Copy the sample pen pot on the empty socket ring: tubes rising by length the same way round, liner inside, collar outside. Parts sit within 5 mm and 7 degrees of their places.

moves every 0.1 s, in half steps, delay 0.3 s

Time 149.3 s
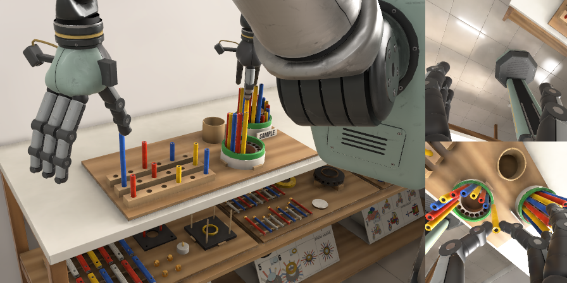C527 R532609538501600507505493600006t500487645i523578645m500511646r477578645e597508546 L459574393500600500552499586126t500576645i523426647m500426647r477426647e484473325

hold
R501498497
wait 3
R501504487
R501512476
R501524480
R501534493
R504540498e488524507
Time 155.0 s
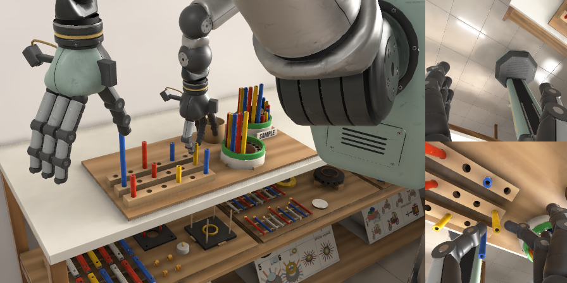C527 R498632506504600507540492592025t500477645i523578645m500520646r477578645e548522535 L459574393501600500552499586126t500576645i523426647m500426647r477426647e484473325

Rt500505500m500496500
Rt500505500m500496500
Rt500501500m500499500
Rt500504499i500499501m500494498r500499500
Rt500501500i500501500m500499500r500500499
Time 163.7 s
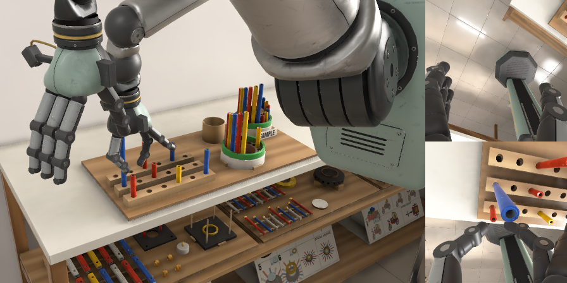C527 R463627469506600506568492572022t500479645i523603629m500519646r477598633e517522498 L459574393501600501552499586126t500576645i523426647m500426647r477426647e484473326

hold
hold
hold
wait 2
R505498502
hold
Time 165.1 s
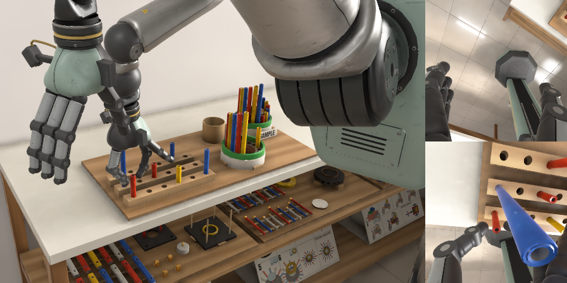C527 R462633469505600506568492572020t500480645i523603629m500518646r477598633e516527497 L459574393501600501552499586126t500576645i523426647m500426647r477426647e484473325

Rm500496500
Rt500502499m500498499
Rt500505498i500498502m500492497r500503497
Rt500508496i500495505m500486494r500499500
Rt500509496i500492506m500485494r500496503
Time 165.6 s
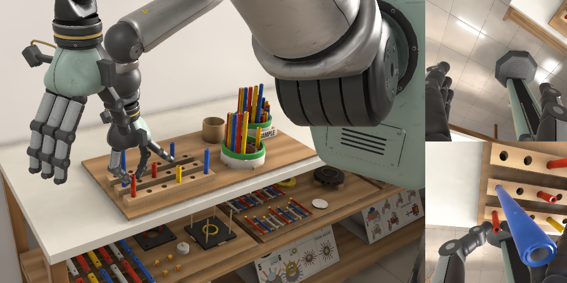C527 R462633469505600506569492572009t500486645i523603629m500513647r477598633e516527497 L459574393501600501552499586126t500576645i523426647m500426647r477426647e484473325

R505484502t500510496i500493506r500495503
R506460504i500494505r500497502
R512434508i500493505r500499501
R523414514500502500500i500494504r500501500
R541408527500506500500e534428536
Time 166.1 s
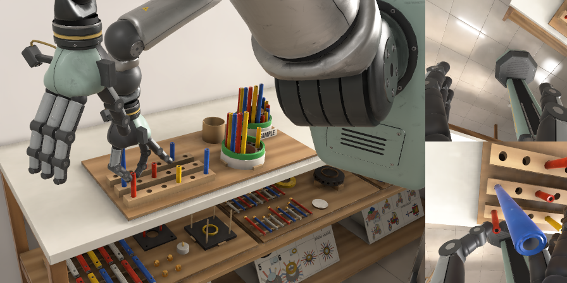C527 R463631469505600506569492572006t500487644i523595635m500511646r477590639e516526497 L459574393501600501552499586126t500576645i523426647m500426647r477426647e484473325

R556418538500510500500i500496502e545430547
R572434549500512500500i500495503r500499501e557444561
R582452557499512498500e565460569
R585462560499512498500i500495502r500498501e570456560
R586466562499514498500i500497501r500499500e575458558
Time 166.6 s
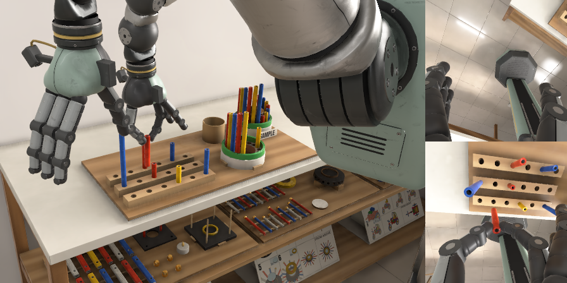C527 R472610476505600506573492568006t500487644i523587641m500511646r477589640e524510506 L459574393501600501552499586126t500576645i523426647m500426647r477426647e484473325

R588468562499514498500e580472558
R589470561499514498500i500496502r500498501e584482559
R588472562500514500500r500495503e586488552
R588470562502514499500
R588470562501514497500
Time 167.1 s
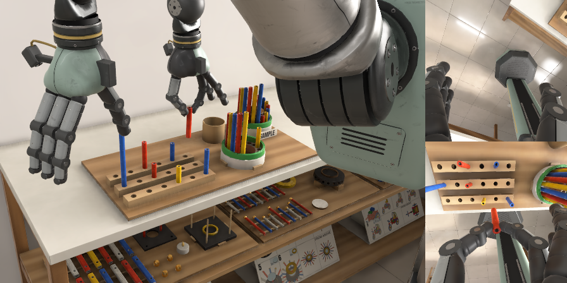C527 R495600492506600504581493559006t500487644i523582643m500511646r477587641e545499524 L459574393501600501552499586126t500576645i523426647m500426647r477426647e484473325

R587470560499514498500e599478527
R588470562499514498500e605476520
R587472560502512499500e604496522
R581482556502512499500e593516523
R566496546499510498500e577524519
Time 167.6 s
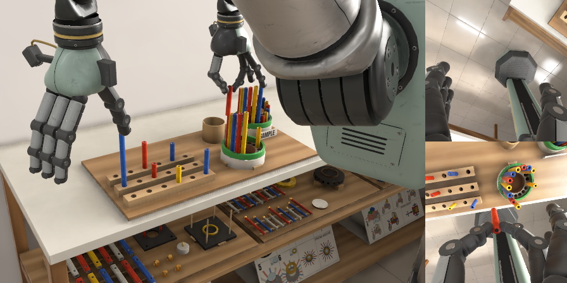C527 R521591510506600503588493546006t500487644i523578645m500511646r477582644e578493538 L459574393501600501552499586126t500576645i523426647m500426647r477426647e484473325

R554512538499510498500e555526512
R542526528502508499500
R530542520
R523560514502502499500
R517572510
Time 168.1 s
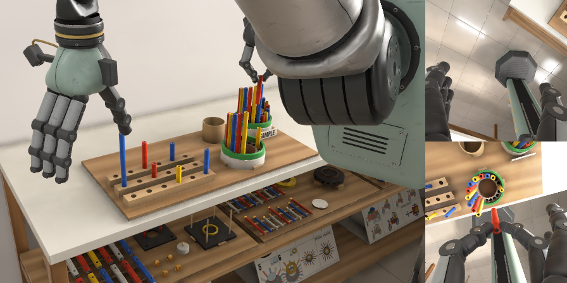C527 R537591521507600502592493538006t500487644i523578645m500511646r477582644e597498542 L459574393501600500552499586126t500576645i523426647m500426647r477426647e483473326

R508574503500502500500
R502564499
R502546499
R502526499
hold
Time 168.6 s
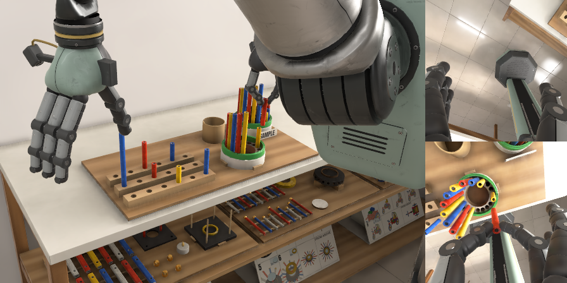C527 R542610524508600502593492536006t500487644i523578645m500511646r477582644e599508546 L459574393500600500551499586126t500576645i523426647m500426647r477426647e483473326

R501500497
hold
hold
hold
hold
R501498497
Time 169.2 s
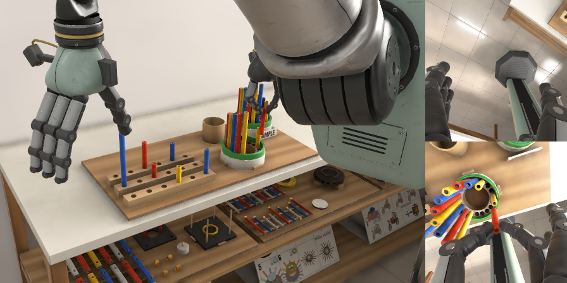C527 R542615524507600502593492536006t500487644i523578645m500511646r477582644e597511547 L459574393500600500552499586126t500576645i523426647m500426647r477426647e484473326

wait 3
R501504502
R502510504
R501524502
R500536500e490524506
R502540499e490538508
R502538499
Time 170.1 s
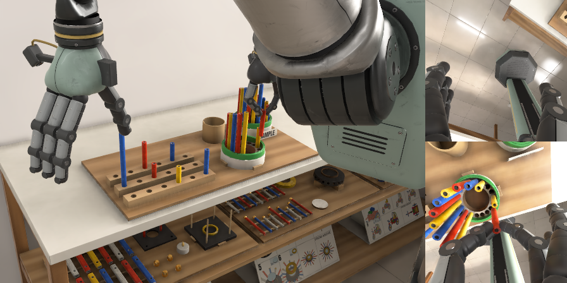C527 R542616525507600502593492536006t500487644i523578645m500511646r477582644e597512547 L459574393500600500552499586126t500576645i523426647m500426647r477426647e483473326

R502530499
R501520497e494516502
R501516497e497522503
R501518497e497522503
R502524499
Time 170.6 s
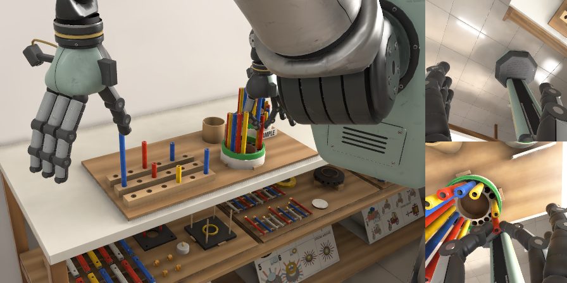C527 R542626525508600502593492536006t500487644i523578645m500511646r477582644e594519549 L459574393500600500552499586126t500576645i523426647m500426647r477426647e483473326

R502526499
R500514500
hold
R503500497
hold
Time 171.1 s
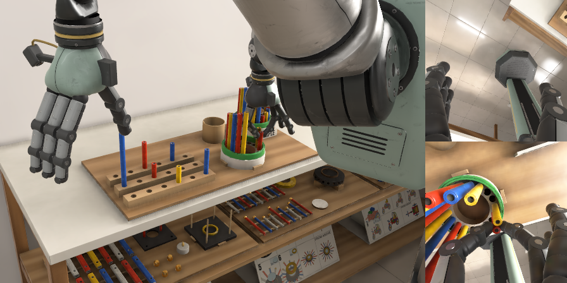C527 R542632525508600502593492536006t500487644i523578645m500511646r477582644e593524549 L459574393500600500552499586126t500576645i523426647m500426647r477426647e484473326

Rt500507498m500489496
Rt500502499m500496499
Rt500499500m500501500
hold
Rt500499500m500501500
Rt500499500
Rt500497500m500503500
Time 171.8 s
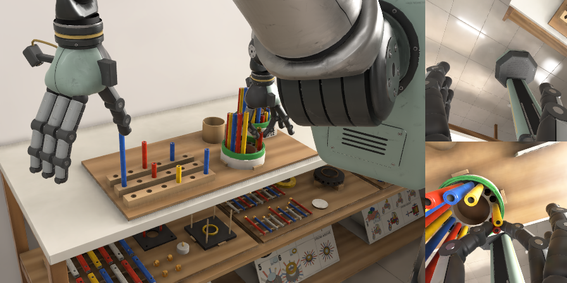C527 R541632525507600503593492536008t500486644i523578645m500512646r477582644e593524549 L459574393501600500552499586126t500576645i523426647m500426647r477426647e484473326

Rt500495500m500504500
Ri500502499r500501499
Ri500513493m500503500r500511493
R502494499t500498500i500516490r500512492
R502474499i500517489r500513491
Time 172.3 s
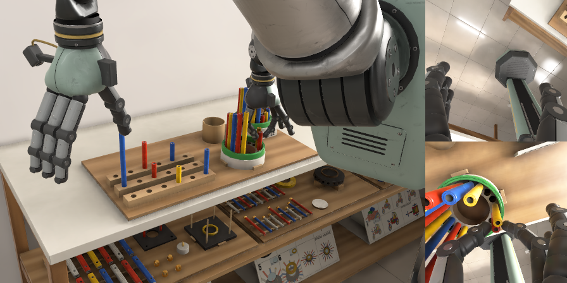C527 R542633525507600503593492536015t500483644i523578645m500516646r477582644e593524549 L459574393500600500552499586126t500576645i523426647m500426647r477426647e484473326

R499450498t500499500i500513491r500512491
R492428497i500509493r500509493
R483414494499502498500i500505496m500501500r500506495
R471422492497506499500i500503497r500503497
R456438488495510498500e462464492
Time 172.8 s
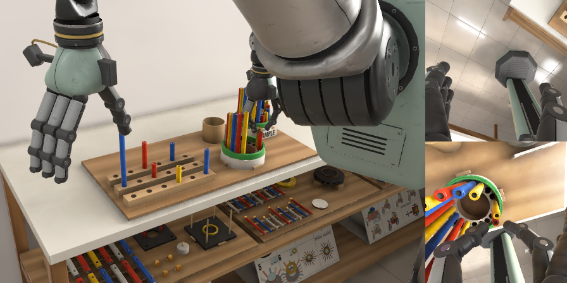C527 R541625525507600502593492536020t500480645i523599633m500518646r477598633e595522549 L459574393501600500552499586126t500576645i523426647m500426647r477426647e484473326

R436454485492514497500e437466489
R419468481492518497500e420470485
R409484479490520497500r500501500
R404494476490520497500
R401498473489522500500
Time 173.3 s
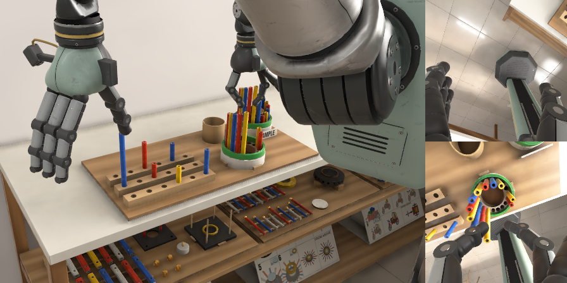C527 R528608522509600498596492528021t500480645i523602629m500519646r477602629e589512547 L459574393500600500551499586126t500576645i523426647m500426647r477426647e483473326

R401502475489522500500
R407510477489522500500
R409518479490520502500
R426532483492516501500
R443546487494512502500
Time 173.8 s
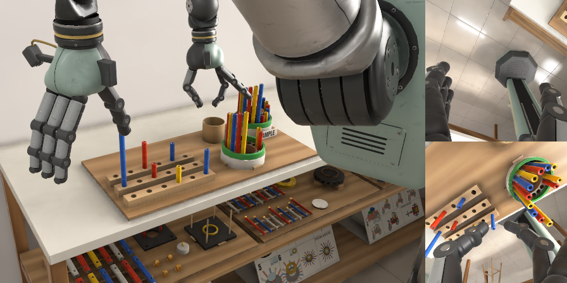C527 R501607516510599486599492508021t500480645i523602629m500519646r477603629e565511541 L459574393500600500552499586126t500576645i523426647m500426647r477426647e484473326

R459564491496510502500
R474578493499506503500
R486578497499504503500
R496566500e480534489
R502548499e489524494
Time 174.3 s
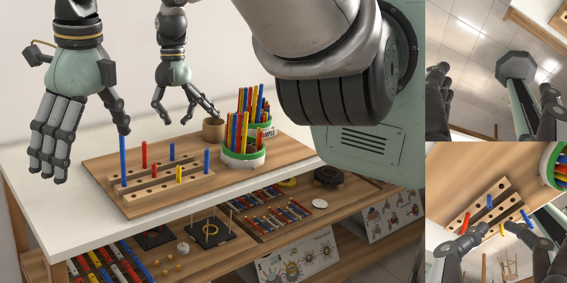C527 R484621512507598480600492496021t500480645i523603629m500519646r477603629e548520535 L459574393500600500552499586126t500576645i523426647m500426647r477426647e484473325

R504532498
R504516498
hold
hold
R503498501
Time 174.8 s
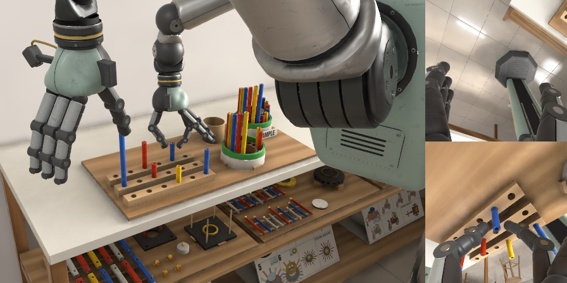C527 R482635512506598479600492495021t500480645i523603629m500519646r477603629e544530533 L459574393500600501552499586126t500576645i523426647m500426647r477426647e484474325

hold
hold
hold
R503498501
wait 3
R504498498t500503500m500497500
Rt500504500m500496500
hold
Rt500504500m500496500
Rt500504500m500496500
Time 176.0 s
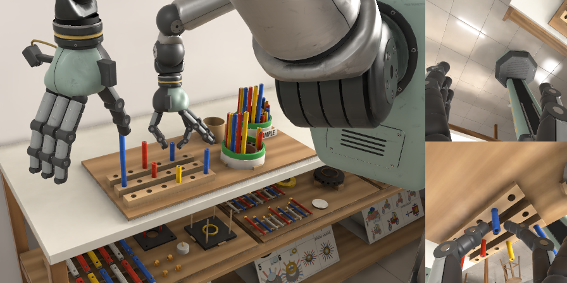C527 R483635512506598479600493495019t500481645i523603629m500518646r477603629e544530533 L459574393501600500552499586126t500576645i523426647m500426647r477426647e484474325

Rt500504500m500496500
Rt500501500m500498500
Rt500504498i500497503m500492497r500498501
Rt500508497i500495505m500487494r500495504
Rt500509496i500494505m500485493r500494505
R504486498t500510496i500494505m500486494r500494505
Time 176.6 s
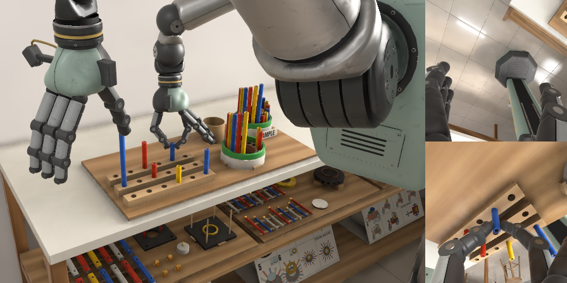C527 R483635512506598479600493495009t500486645i523602629m500513647r477603629e544530533 L459574393501600500552499586126t500576645i523426647m500426647r477426647e484474325

R504464498i500494505r500494505
R507436501i500493505r500494505
R514416503r500493505
R528404504i500495504r500493504
R545406505i500494503r500496502
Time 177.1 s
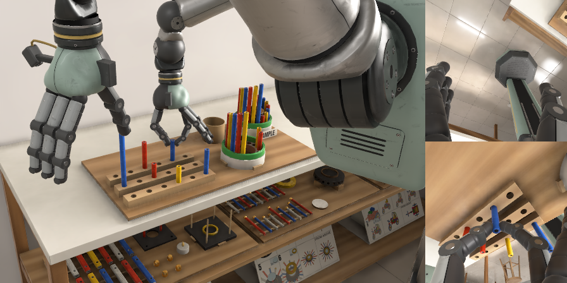C527 R483632512506598479600493495006t500487644i523596635m500511646r477595635e545528534 L459574393501600500552499586126t500576645i523426647m500426647r477426647e484474325

R562416509i500495503r500496502
R579432513r500494503e569450522
R588444514499502498500i500495502r500493504e577448519
R594454514
R598460514i500496502r500495502
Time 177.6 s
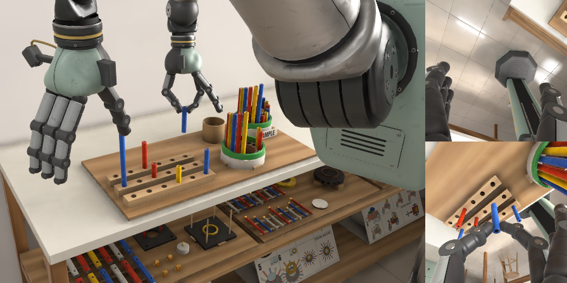C527 R492608513505598480600493495006t500487644i523586641m500511646r477587641e558515539 L459574393501600501552499586126t500576645i523426647m500426647r477426647e484474325

R597462517499502498500i500496502r500497501e591480513
R595466515e588478505
R589472511
R575486510
R558500509501502497500
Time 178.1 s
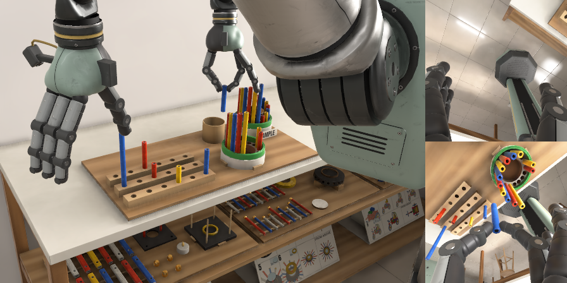C527 R517596517505598479600493493006t500487644i523580644m500511646r477578645e584506545 L459574393501600500552499586126t500576645i523426647m500426647r477426647e484473325

R546514507
R537524506
R529540503
R525558503
R516570502
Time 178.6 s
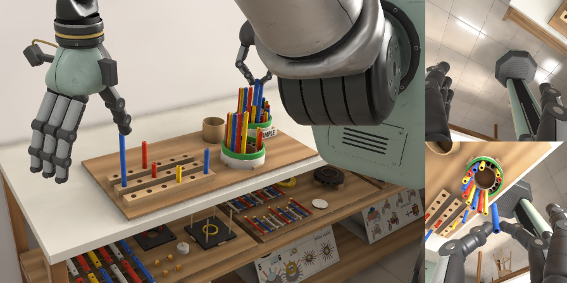C527 R536594520506598479599492492006t500487644i523578645m500511646r477578645e602509546 L459574393501600500552499586126t500576645i523426647m500426647r477426647e484473326

R508570499
R502558499
R499542498
R501526497
hold
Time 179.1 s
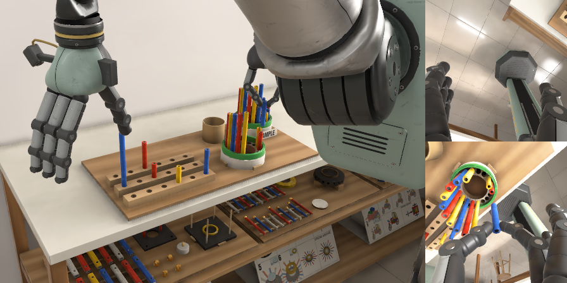C527 R541610520507597479599492492006t500487644i523578645m500511646r477578645e605517548 L459574393500600500552499586126t500576645i523426647m500426647r477426647e484473326

hold
hold
hold
hold
R499500498
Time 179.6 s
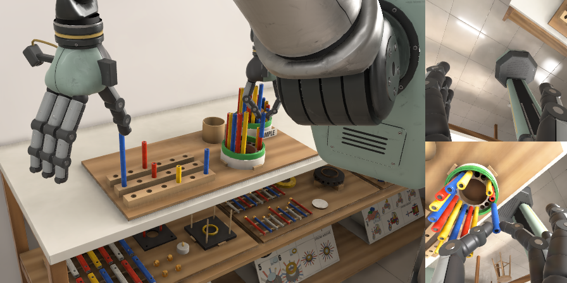C527 R541616520506598479599492492006t500487644i523578645m500511646r477578645e604519548 L459574393500600500552499586126t500576645i523426647m500426647r477426647e484473326

R498498496
hold
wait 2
R503504501
R502512504
R501524502
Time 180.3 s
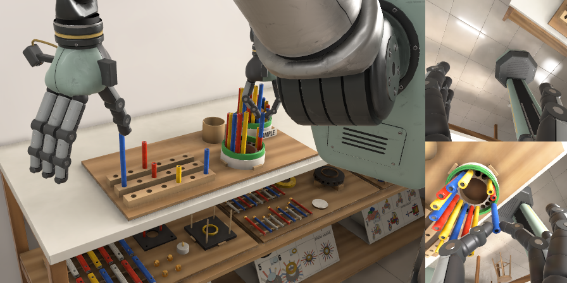C527 R541616520506598479599492492006t500487644i523578645m500511646r477578645e603519548 L459574393501600500552499586126t500576645i523426647m500426647r477426647e484473326

R502534499
R502540499e496526506
R502538499e493526505
R502530499e491512504
R499518498501500502500e494506502
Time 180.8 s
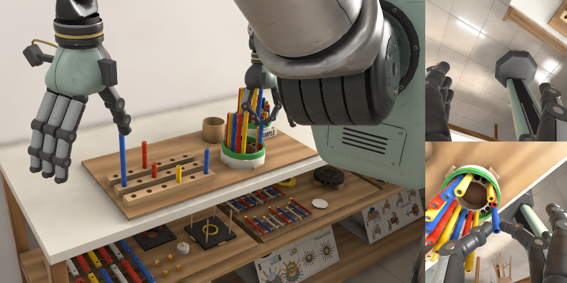C527 R541622521507598479599492492006t500487644i523578645m500511646r477578645e602521549 L459574393500600500552499586126t500576645i523426647m500426647r477426647e484473326

R501516497e496512502
R501518497e496518502
R502524499e494518502
R502524499e494516502
R499514498
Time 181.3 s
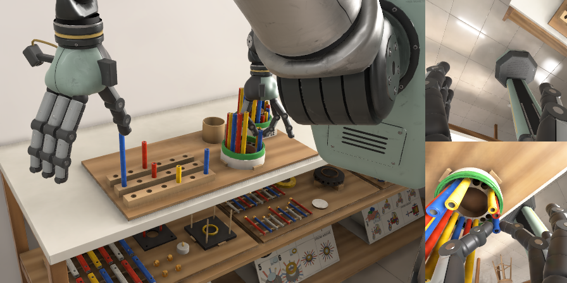C527 R541630521506598479599492492006t500487644i523578645m500511646r477578645e601526550 L459574393500600500552499586126t500576645i523426647m500426647r477426647e483473326

R501504497
hold
hold
Rt500507497m500490496
Rt500502499m500496499
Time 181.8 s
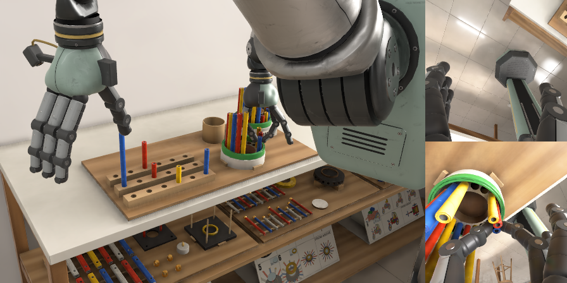C527 R541634521506598479599492492006t500487644i523578645m500511646r477578645e600529550 L459574393501600500552499586126t500576645i523426647m500426647r477426647e484473326

Rt500499500m500501500
hold
Rt500499500m500501500
Rt500499500
Rt500497500m500503500
Rt500495500m500504500
Rt500496500i500502499r500502499
Rt500497500i500513493r500512493
R502496499t500498500i500514492m500502500r500517491
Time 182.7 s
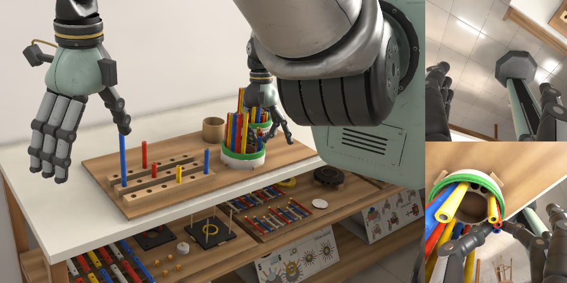C527 R541634521506598479599492492011t500485644i523578645m500514646r477578645e600529550 L459574393500600500552499586126t500576645i523426647m500426647r477426647e484473326

R502476499i500514492r500516490
R501450497i500513491r500513491
R501426497t500499501i500511492r500505496
R498412496r500504497
R495414493r500504496
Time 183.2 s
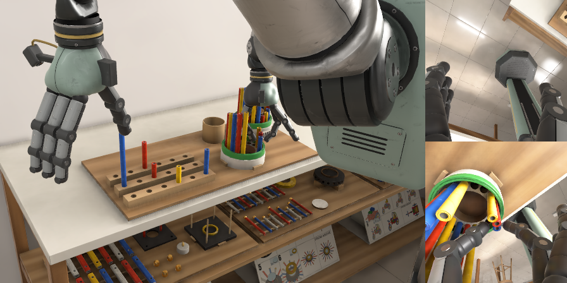C527 R541632521506598479599492492019t500481644i523591638m500518646r477595636e601528550 L459574393501600500552499586126t500576645i523426647m500426647r477426647e484473326

R487426488499502498500i500503497r500504496
R478446483e478470500
R472462479500504500500i500503497e471464497
R466476475500504500500i500504497e459464495
R457486468500506500500e448472495
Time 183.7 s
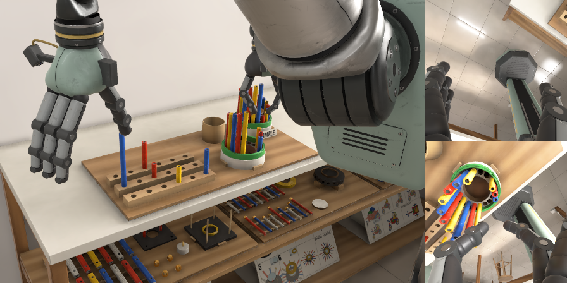C527 R539611520506598479599492491021t500480645i523600631m500518646r477599633e604522549 L459574393500600500551499586126t500576645i523426647m500426647r477426647e484473326

R441500457500508500500i500503498e431480496
R430514449498508501500
R423524443498510501500
R424528445500510500500
R421530444501510502500
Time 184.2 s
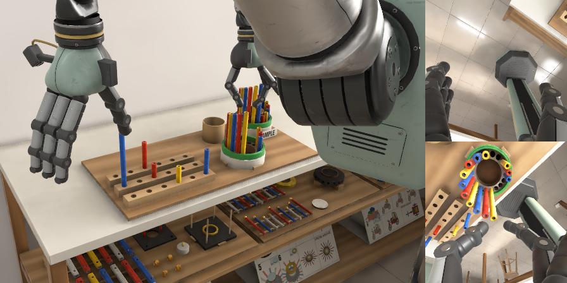C527 R528606512505598479599492486021t500480645i523603629m500518646r477599633e592514548 L459574393500600500551499586126t500576645i523426647m500426647r477426647e484473326

R423530443501510502500
R425534444499510503500
R427542448499510503500
R435554453501508502500
R448562463501508502500
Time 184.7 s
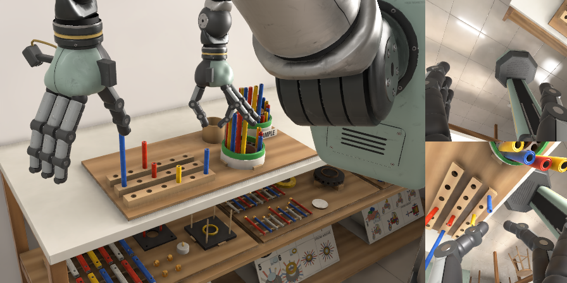C527 R506614497503598479597492477021t500480645i523602630m500518646r477599633e565516543 L459574393500600500552499586126t500576645i523426647m500426647r477426647e484473326

R466564475
R481558486
R493546494
R499530498
R502514499
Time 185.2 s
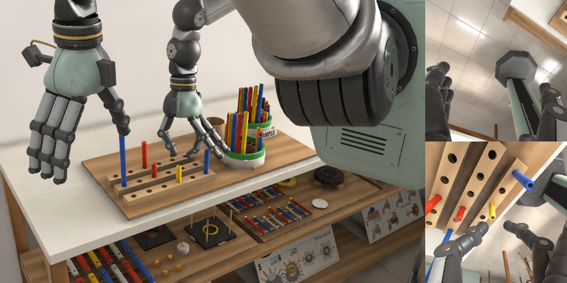C527 R489629486501598479595492470021t500480645i523602630m500518646r477599633e547527535 L459574393501600500552499586126t500576645i523426647m500426647r477426647e484473325

hold
hold
hold
hold
hold
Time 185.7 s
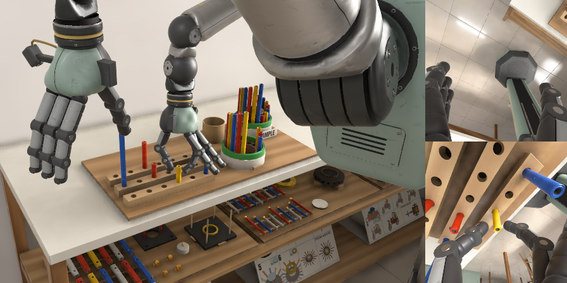C527 R488637485501598479595493470021t500480645i523602630m500518646r477599633e544531533 L459574393501600500552499586126t500576645i523426647m500426647r477426647e484473325

R504498500
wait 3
Rt500504500i500501499m500498501
R503500501t500506500m500496501
hold
R504498500t500506500m500494500
Rt500502499i500501499m500496499
Rt500506498i500499500m500491497r500502498
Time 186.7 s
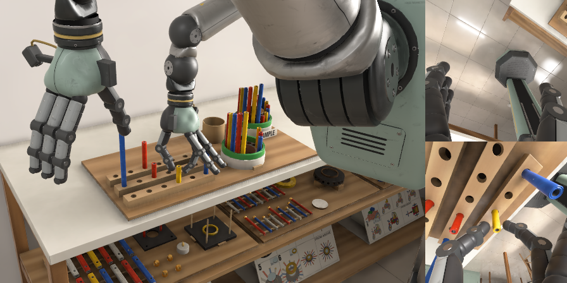C527 R488637486501598479595493470016t500483645i523601630m500516647r477599633e544531533 L459574393501600500552499586126t500576645i523426647m500426647r477426647e484473325

Rt500502499i500501499m500497499r500504496
Rt500506498i500501499m500492497r500503498
Rt500509496i500499501m500487494r500499500
Rt500511496i500495504m500484493r500496503
R503486501t500510496i500493505m500485494r500494505
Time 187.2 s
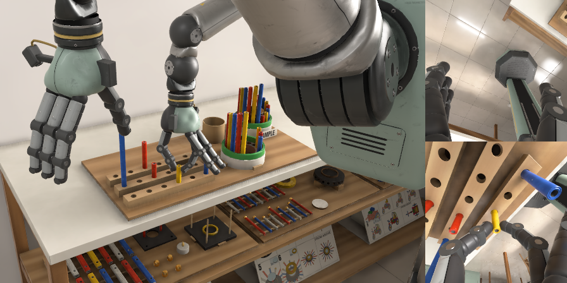C527 R488637486501598479595493470008t500486645i523599633m500512647r477598633e545531534 L459574393501600500552499586126t500576645i523426647m500426647r477426647e484473325

R504462500i500493505r500493505
R510434504500502500500i500494504r500493505
R522414511i500493504r500494504
R536406520500502500500t500509497i500493504m500486494r500494504e545446521
R551412531t500508497i500494503r500495503e559444523
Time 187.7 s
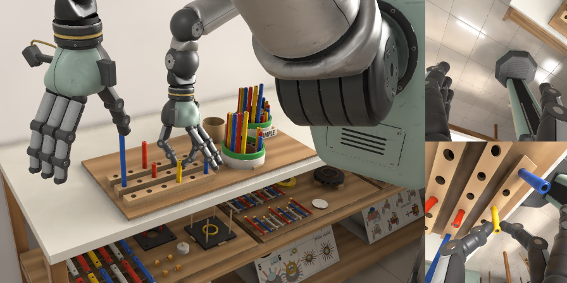C527 R488631486500598479595493470006t500488644i523592638m500512646r477592638e545529534 L459574393501600500552499586126t500576645i523426647m500426647r477426647e484473325

R565422538499504498500i500494503m500487495
R576436545499506498500i500495503
R582446549500506500500i500495503m500488495r500498501
R585450550500506500500t500507497i500496502r500498501
R585454550499504498500i500498500m500489495r500498501e600488518
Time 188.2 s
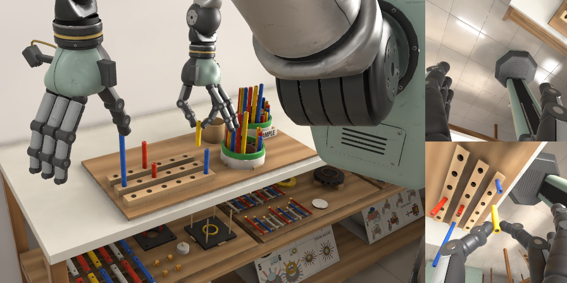C527 R503607494500598479594493466006t500487645i523582643m500512646r477585642e566515543 L459574393501600501552499586126t500576645i523426647m500426647r477426647e484473325

R585456550499504498500r500498501e600478507
R579462546499506498500i500499500r500498501e594488503
R570474540e581512504
R559490534501504497500
R548502528
